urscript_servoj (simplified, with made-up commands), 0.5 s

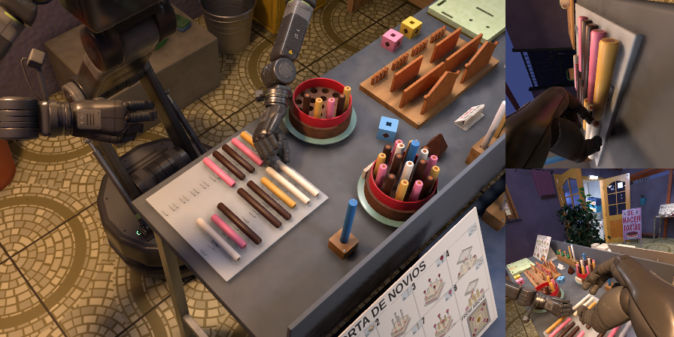R joints 24 64 -4 107 121 -63 5, 411 -248 1157, -15 78 -61, 88 39 28, 24, tips 15 27 124, 23 66 126, 7 66 125, -10 40 66, -21 39 60. L joints 50 39 -87 95 3 -14 -2, 503 52 826, 77 -9 -63, 5 100 -8, 11, tips 15 -29 124, 15 -65 125, 7 -44 74, -10 -41 66, -21 -39 60. Torso joints 354. Base. Camera 1104 -602 1932, -45 42 -79, 68 73 0
right: servoj([0.4169, 1.1136, -0.0739, 1.8605, 2.1105, -1.0980, 0.0871])
right: rq_move(192)
right: set_thumb([0.015, 0.027, 0.124])
right: set_index([0.023, 0.066, 0.126])
right: set_middle([0.007, 0.066, 0.125])
right: set_ring([-0.010, 0.040, 0.066])
right: set_little([-0.021, 0.039, 0.060])
left: servoj([0.8745, 0.6792, -1.5271, 1.6538, 0.0444, -0.2408, -0.0409])
left: rq_move(226)
left: set_thumb([0.015, -0.029, 0.124])
left: set_index([0.015, -0.065, 0.125])
left: set_middle([0.007, -0.044, 0.074])
left: set_ring([-0.010, -0.041, 0.066])
left: set_little([-0.021, -0.039, 0.060])
set_torso([0.354])
set_base([0.000, 0.000, 0.0000])

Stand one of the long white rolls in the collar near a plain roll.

right: set_middle([0.007, 0.065, 0.125])
left: servoj([0.8744, 0.6761, -1.5270, 1.6485, 0.0444, -0.2392, -0.0410])
left: rq_move(246)
left: set_thumb([0.015, -0.034, 0.124])
left: set_index([0.016, -0.059, 0.125])
left: set_little([-0.022, -0.039, 0.059])
